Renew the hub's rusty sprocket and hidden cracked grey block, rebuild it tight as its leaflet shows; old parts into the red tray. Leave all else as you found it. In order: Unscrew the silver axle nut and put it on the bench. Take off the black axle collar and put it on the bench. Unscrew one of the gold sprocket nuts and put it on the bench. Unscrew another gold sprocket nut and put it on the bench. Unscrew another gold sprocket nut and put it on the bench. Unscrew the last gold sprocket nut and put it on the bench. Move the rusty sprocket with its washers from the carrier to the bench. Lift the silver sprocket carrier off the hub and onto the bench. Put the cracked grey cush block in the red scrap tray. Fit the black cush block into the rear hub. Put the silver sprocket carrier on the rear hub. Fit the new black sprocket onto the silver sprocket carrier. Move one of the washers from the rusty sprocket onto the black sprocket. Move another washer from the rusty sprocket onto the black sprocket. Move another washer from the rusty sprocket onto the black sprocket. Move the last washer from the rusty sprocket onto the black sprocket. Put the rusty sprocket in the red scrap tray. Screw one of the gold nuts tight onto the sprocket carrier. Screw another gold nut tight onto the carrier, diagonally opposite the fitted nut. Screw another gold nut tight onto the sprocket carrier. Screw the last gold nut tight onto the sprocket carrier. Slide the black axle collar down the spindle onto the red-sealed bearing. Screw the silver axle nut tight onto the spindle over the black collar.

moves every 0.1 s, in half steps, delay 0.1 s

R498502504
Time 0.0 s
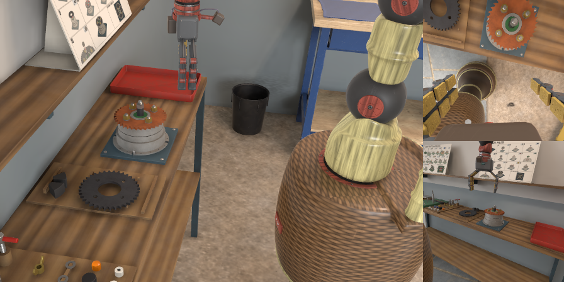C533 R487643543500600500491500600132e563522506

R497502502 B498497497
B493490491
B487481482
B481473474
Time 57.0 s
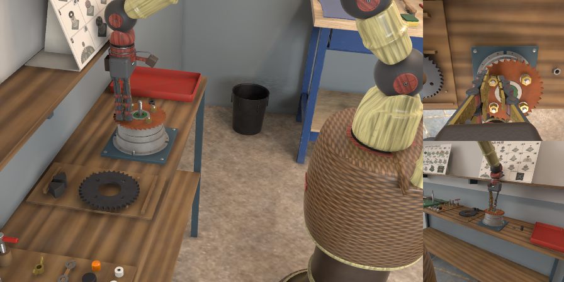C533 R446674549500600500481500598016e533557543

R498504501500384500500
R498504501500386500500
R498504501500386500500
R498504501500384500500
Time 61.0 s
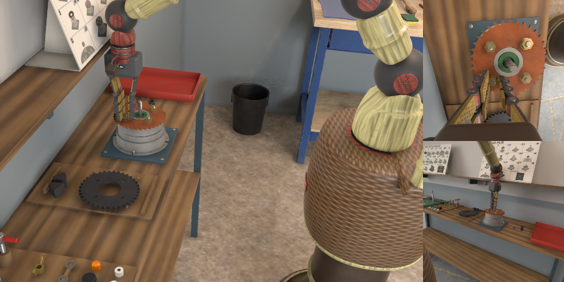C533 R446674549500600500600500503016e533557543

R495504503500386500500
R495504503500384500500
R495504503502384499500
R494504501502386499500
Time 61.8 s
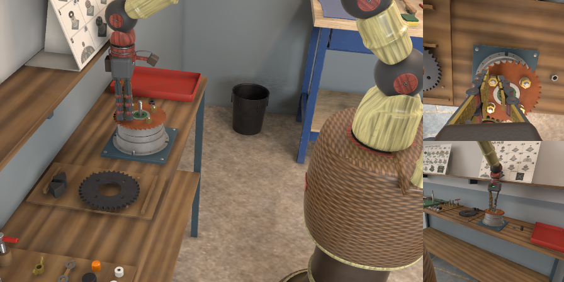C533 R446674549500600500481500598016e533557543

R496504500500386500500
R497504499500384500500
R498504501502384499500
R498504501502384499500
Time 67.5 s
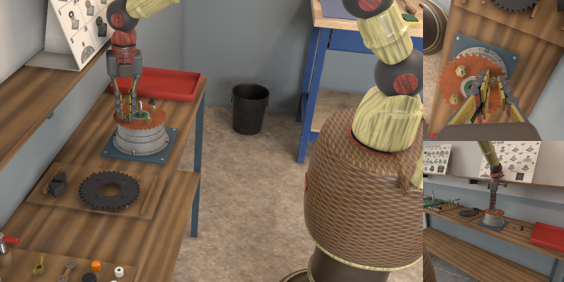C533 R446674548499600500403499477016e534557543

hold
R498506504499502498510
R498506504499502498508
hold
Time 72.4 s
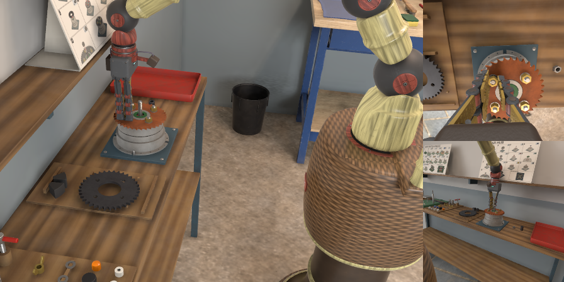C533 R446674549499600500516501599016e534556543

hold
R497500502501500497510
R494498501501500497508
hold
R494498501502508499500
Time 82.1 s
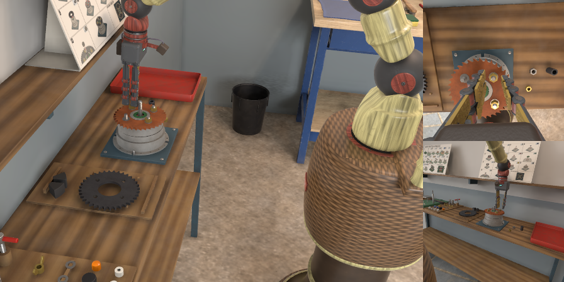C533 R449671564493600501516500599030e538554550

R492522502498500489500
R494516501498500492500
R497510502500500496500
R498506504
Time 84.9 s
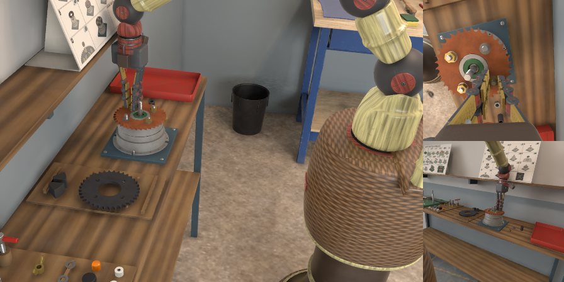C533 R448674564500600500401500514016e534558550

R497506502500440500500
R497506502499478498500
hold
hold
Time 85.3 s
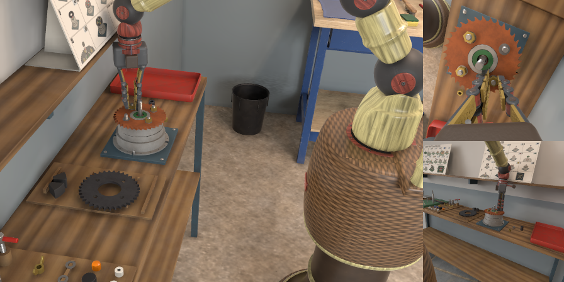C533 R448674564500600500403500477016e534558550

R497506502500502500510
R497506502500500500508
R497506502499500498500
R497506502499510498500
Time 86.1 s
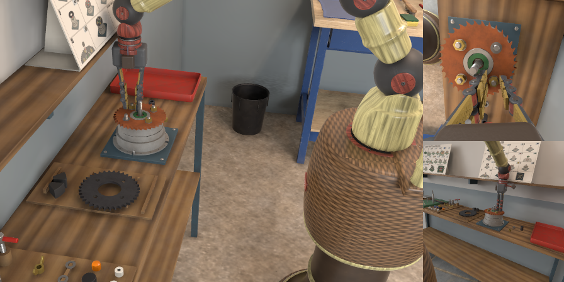C533 R448674564500600500403500524024e534558550

R493504504500616500500
R496504505499616498500
R496504505499614498500
R495504503500614500500
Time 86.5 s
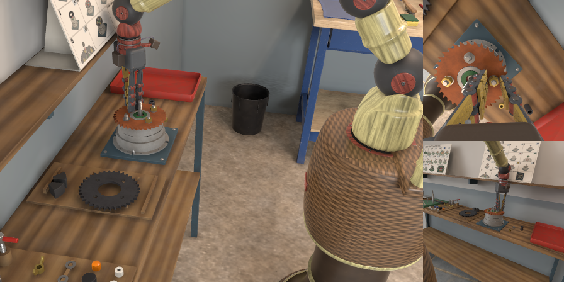C533 R448674564500600500455500589024e534558550

R495504503500616500500
R498504504500616500500
R496504505500616500500
R496504505500614500500
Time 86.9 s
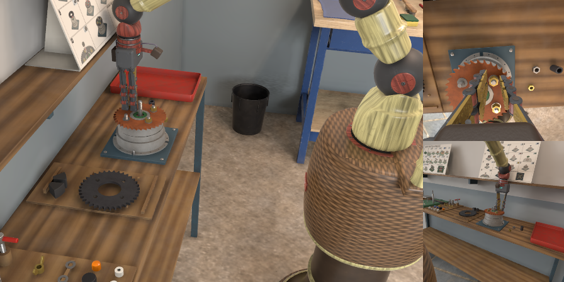C533 R448674564500600500540500592024e534558550

R498504504499614498500
R498504504499616498500
R497504502500616500500
R497504502500614500500
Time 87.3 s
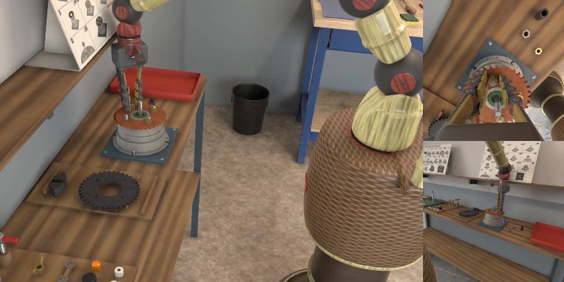C533 R448674565501600500596500529024e534558550

R497504502500614500500
R498504504500608500487
R497504502500568500500
hold
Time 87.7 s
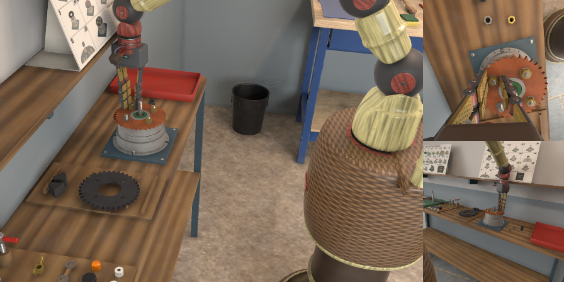C533 R449674565500600500588500452024e534558550

hold
R497504502500492500500
R495504503500452500500
R496504505499410498500
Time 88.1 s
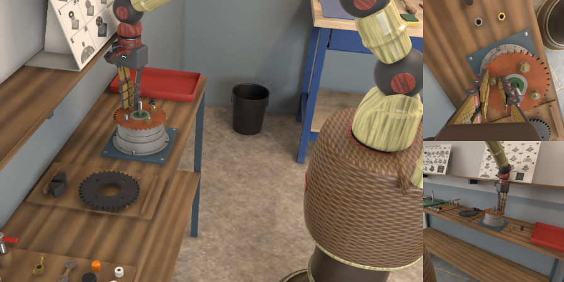C533 R449674564500600500592500462017e534558550

R494504506499390498500
R494504506500384500494
R493504504500384500500
R493504504500384500500
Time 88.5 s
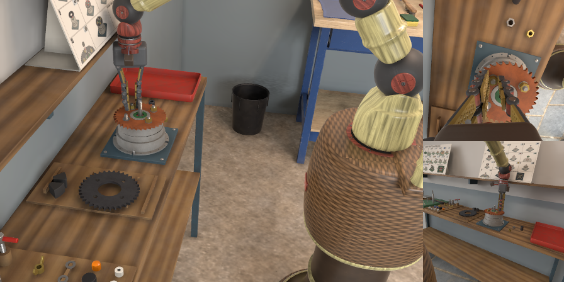C533 R449674564500600499594500534016e534558551

R492504502500384500500
R492504502500384500500
R494504501500384500500
R494506501500384500500
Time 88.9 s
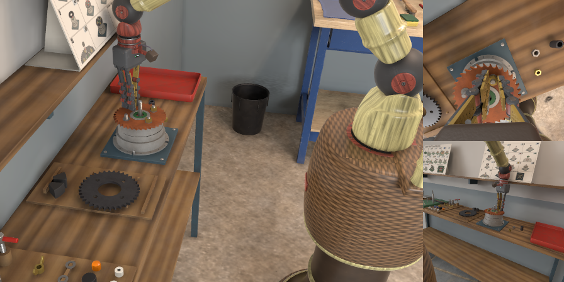C533 R448674565501600500535500594016e534559551

R494506501500384500500
R496506500500386500500
R496506500500386500500
R497506499500384500500
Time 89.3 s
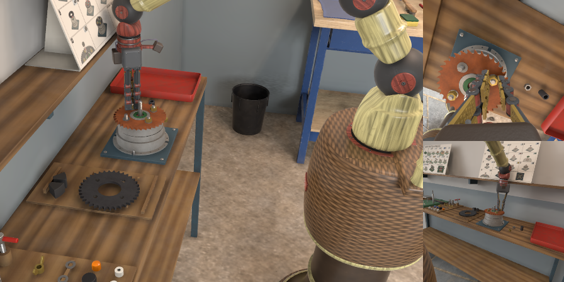C533 R448674565500600500442500581016e534558550

R497506499500384500500
R497506499500386500500
R497506499500386500500
R500506500499392498500
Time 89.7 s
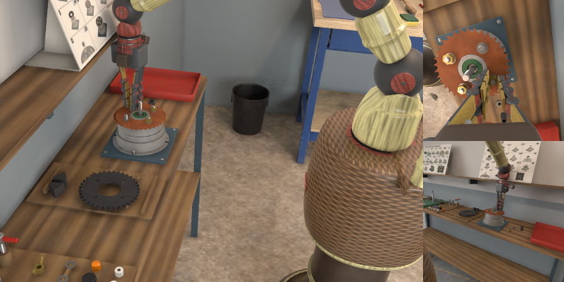C533 R448674564500600500402500519016e534558550

R500506500499432498500
R500506500499476498500
hold
hold
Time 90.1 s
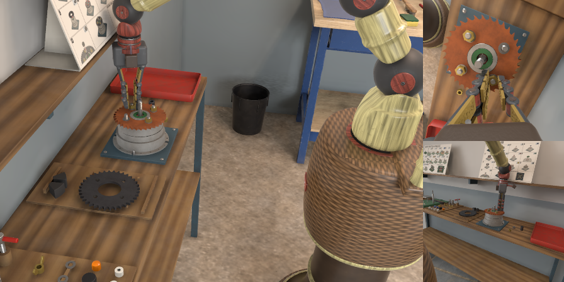C533 R448674564500600500403500477016e535558550

hold
R498502504500500500500
hold
hold
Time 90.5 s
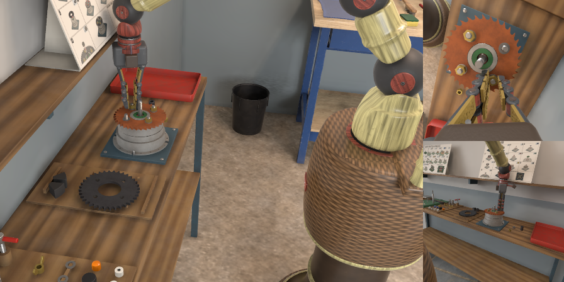C533 R448674564499600500403499477016e535558550

hold
R498504501499502498510
R497506499499502498508
hold
R497506499499508498500
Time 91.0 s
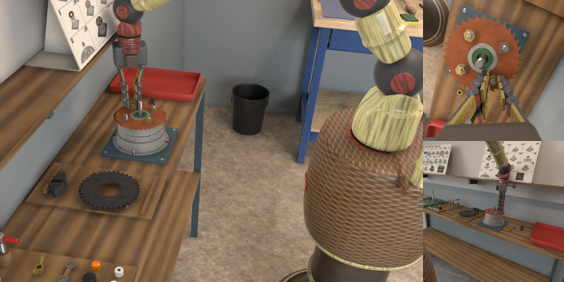C533 R448674564500600500402500478016e535558550

R497506499499548498500
R496506500500592500500
R495504503500612500500
R496504505500616500500
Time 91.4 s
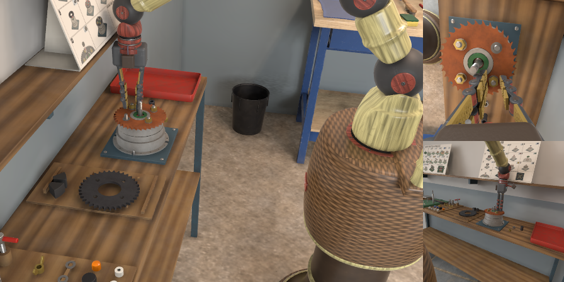C533 R448674564500600500403500524024e534558550

R496504505499616498500
R495506503499614498500
R493504504500614500500
R495504503500616500500
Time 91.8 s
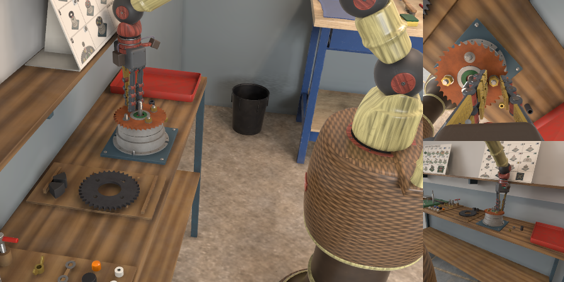C533 R448674564500600500455500589024e534558550

R497504502500616500500
R498504504499614498500
R496504505499614498500
R496504505500616500500
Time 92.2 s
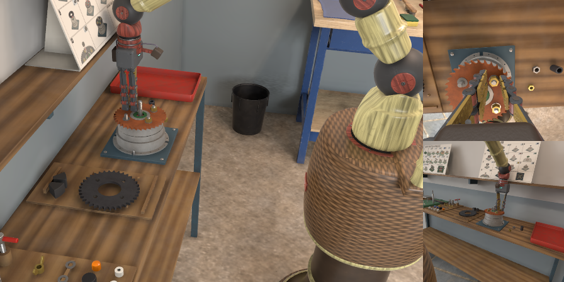C533 R448674564500600500539500592024e534558550

R497504502500616500500
R497504502500616500500
R498504504500614500500
R498504504500614500500
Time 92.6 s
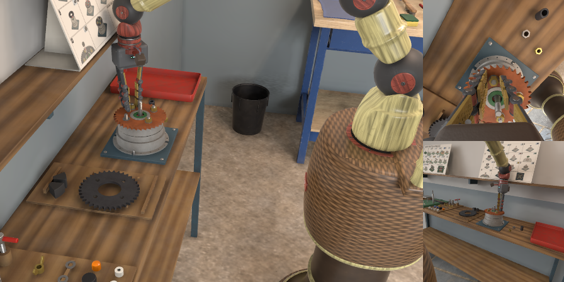C533 R448674565500600500598500519024e534558550

R497504502499616498500
R497504502499608498487
R497504502500566500500
R497504502500524500500
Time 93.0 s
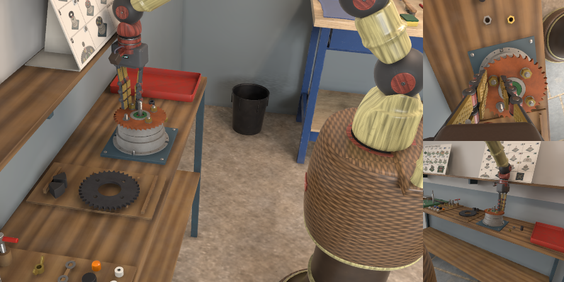C533 R449674565500600500586500449023e534558551

hold
R495504503500492500500
R493504504500452500500
R493504504500408500493
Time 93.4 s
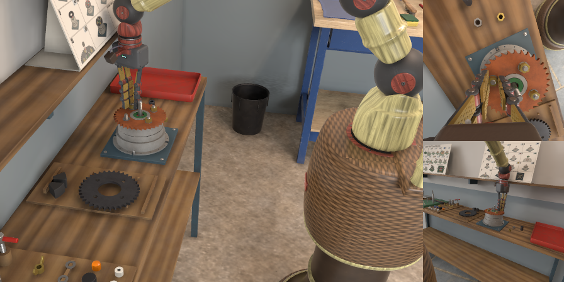C533 R449674564500600500589500454017e534558551

R493504504500388500500
R493504504500384500500
R492504502500384500500
R492504502500384500500
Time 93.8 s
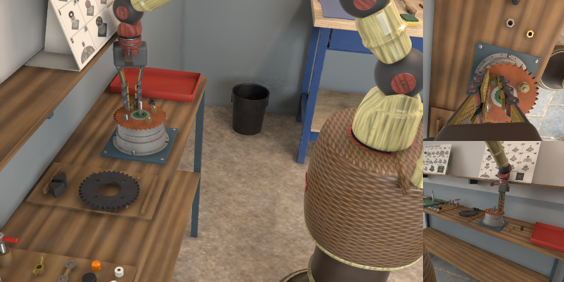C533 R449674565500600500594500533016e534558551

R494504501500384500500
R494504501500384500500
R494504501500384500500
R496504500500384500500
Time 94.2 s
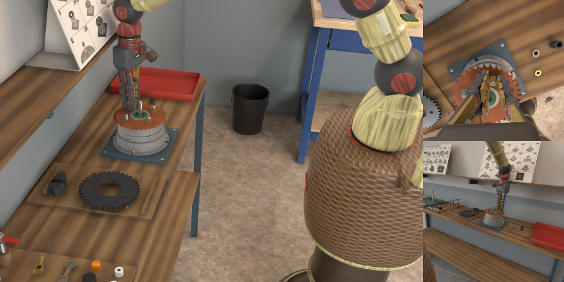C533 R448674565500600500535500594016e534558550

R496504500500384500500
R496504500500384500500
R497504499500386500500
R497504499500386500500
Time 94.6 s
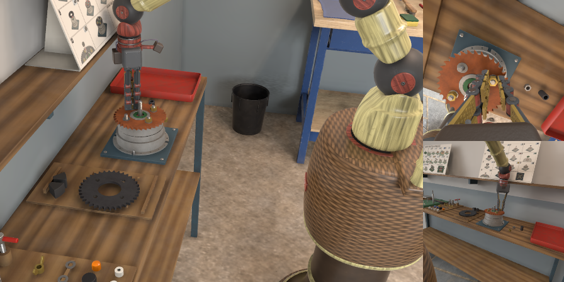C533 R448674565500600500442500581016e534558550

R497506499500384500500
R497506499502384499500
R500506500502386499500
R500506500499394498500
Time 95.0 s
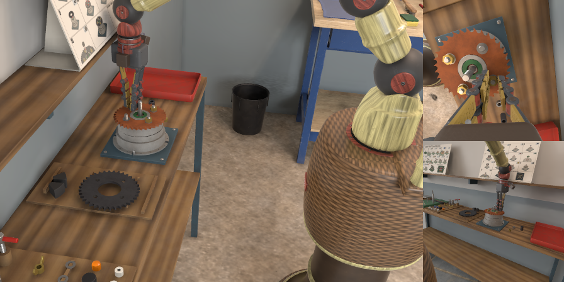C533 R448674564500600500402499518016e534558550

R500506500499432498500
hold
hold
hold
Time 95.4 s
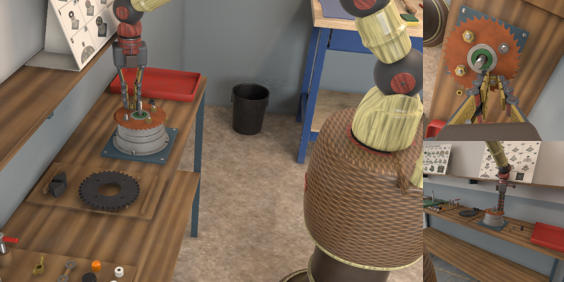C533 R448674564499600500403499478016e535558550

R498502504500500500500
hold
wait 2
R498504501499500498510
R498506501499500498508
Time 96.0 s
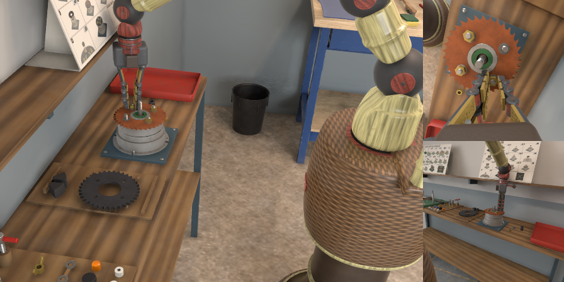C533 R448674564499600500403499477016e535558550

R498506501499502498500
R498506501499510498500
R497506502499548498500
R495504503500592500500
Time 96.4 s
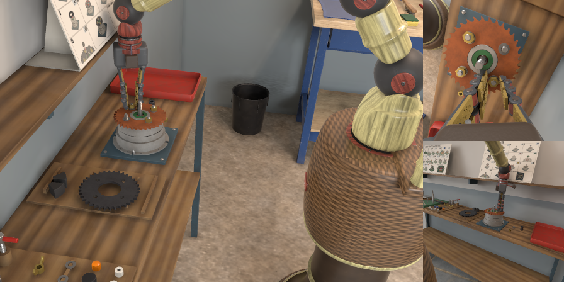C533 R449674564500600500400500493024e534558550

R495504503500612500500
R495504503499614498500
R495504503499614498500
R495504503500616500500
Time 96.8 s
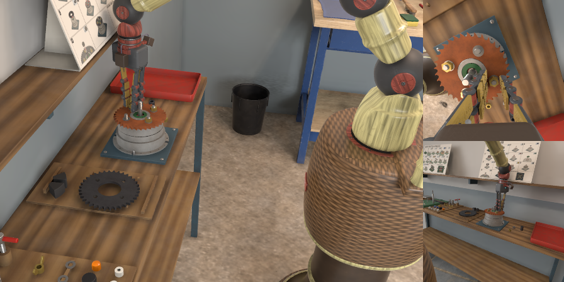C533 R448674564500600500429500570024e534558550

R495504503500616500500
R495504503499614498500
R496504505499614498500
R496504505500616500500
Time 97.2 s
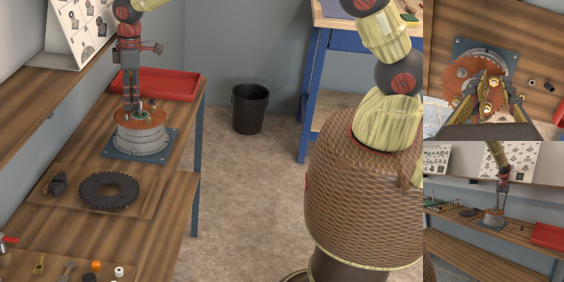C533 R448674564500600500508500600024e534558550

R498504504500616500500
R497504502500616500500
R497504502499616498500
R497504502499614498500
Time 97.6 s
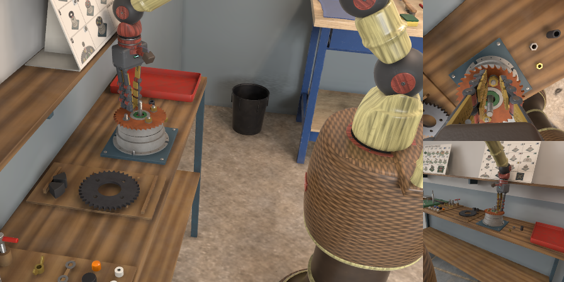C533 R448674564500600500587500549024e534558550

R496504505500614500500
R498504504500616500500
R497504502500616500500
R497504502500606500487
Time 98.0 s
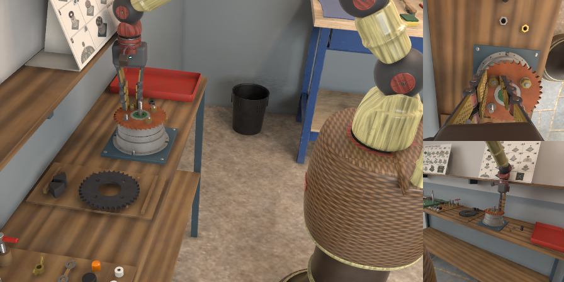C533 R448674565500600500597500475024e534558551

R497504502500566500500
hold
R497504502499504498500
R497504502499494498500
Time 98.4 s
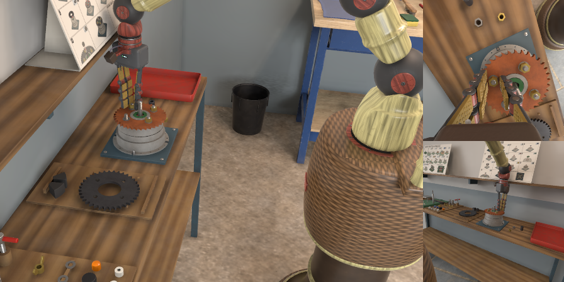C533 R449674565500600500585500448020e534558551

R495504503500452500500
R495504503500408500500
R495504503500388500500
R495504503500386500494
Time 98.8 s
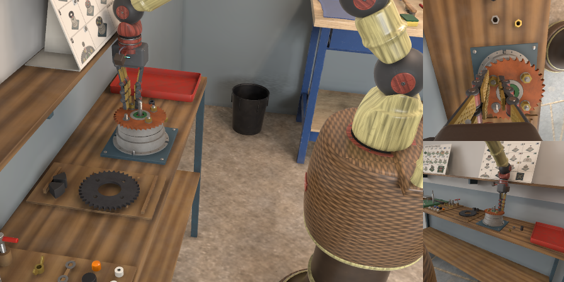C533 R449674565500600500600500502016e534558551

R494504501500386500500
R494504501500384500500
R494506501500384500500
R494506501500384500500
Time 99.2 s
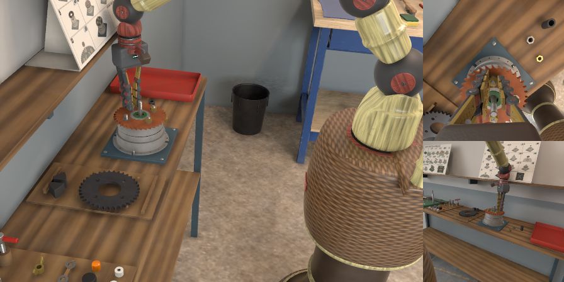C533 R448674565500600500554500584016e534558550

R494506501500384500500
R496506500500386500500
R496506500500386500500
R496506500500384500500
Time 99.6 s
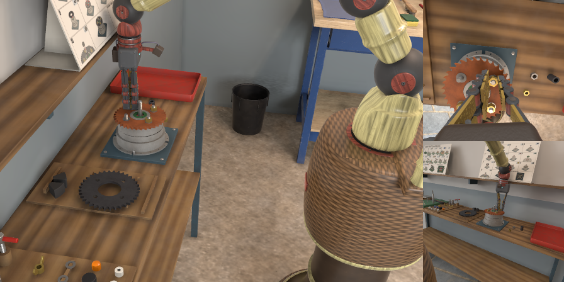C533 R448674565500600500481500598016e534558550

R496506500502384499500
R497506499502386499500
R498506501500386500500
R498506501499384498500
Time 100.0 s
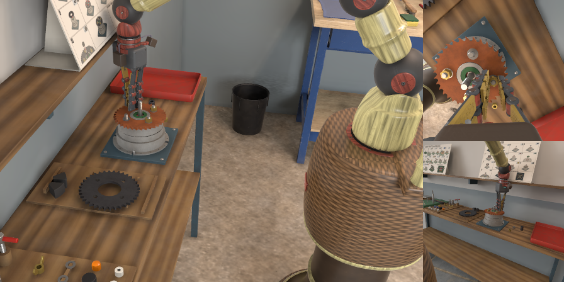C533 R448674564500600500408500539016e534558550

R498506501499384498500
R498506501500394500500
R498506501500434500500
R498506501500476500500
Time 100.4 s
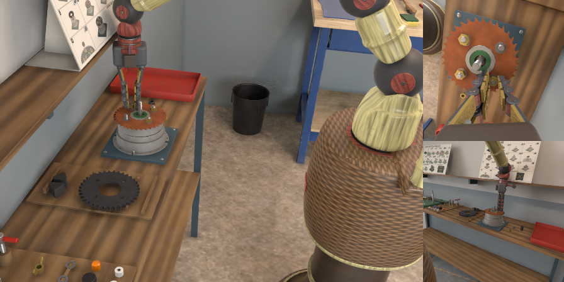C533 R448674564500600500402500478016e535558550

hold
R498506501499500498500
hold
hold
